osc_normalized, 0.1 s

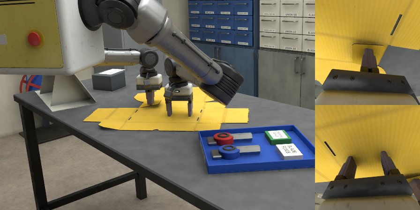R 491 -213 15, 0 0 -100, -14 99 0, 65. L 590 -57 25, 0 0 -100, -13 99 0, 0. Base. Camera -908 -695 484, 89 36 -28, 36 -93 -7

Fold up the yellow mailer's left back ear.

[0.000, 0.000, 0.000, 0.000, 0.000, 0.000, -0.40, -0.043, 0.009, 0.034, 0.000, 0.000, 0.000, 1.00, 0.000, 0.000, 0.000]
